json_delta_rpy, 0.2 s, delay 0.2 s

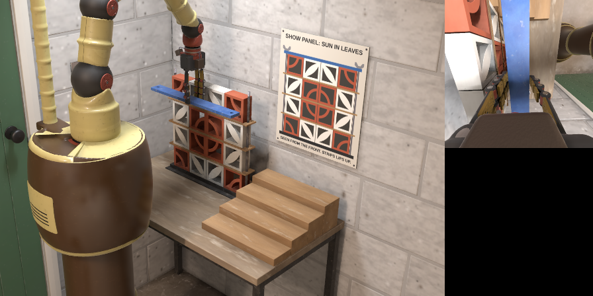R 570 157 413, 0 0 -100, -100 -8 0, 49. Base. Camera -917 -1638 1255, 61 67 -41, 74 -67 1

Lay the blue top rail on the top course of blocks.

{"arm": {"position": {"x": 28.1, "y": 1.8, "z": 31.7}, "grip": 0.29}}
